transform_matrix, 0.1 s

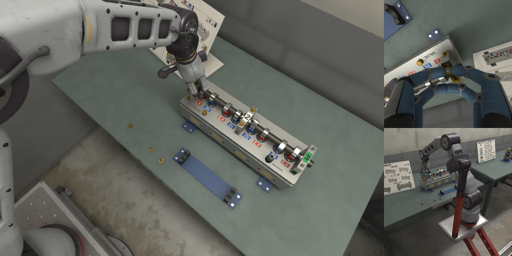R 886 20 1060, 18 -9 -98, 45 89 0, 8, tips 17 -11 130, 18 12 131, -18 4 129, -18 -6 129. Base. Camera 558 -249 1639, 32 28 -91, 65 -76 -1
matrix: -0.872 0.455 0.179 0.886 0.446 0.891 -0.087 0.020 -0.199 0.004 -0.980 1.060; gripper: 0.008; thumb: 0.017 -0.011 0.130; index: 0.018 0.012 0.131; middle: -0.018 0.004 0.129; ring: -0.018 -0.006 0.129
base: 0.000 0.000 0.000

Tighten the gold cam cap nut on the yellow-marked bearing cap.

matrix: -0.575 0.809 0.120 0.880 0.794 0.587 -0.159 0.013 -0.200 0.004 -0.980 1.059; gripper: 0.000; thumb: 0.018 0.010 0.114; index: 0.018 -0.021 0.102; middle: -0.018 -0.025 0.102; ring: -0.018 0.023 0.102
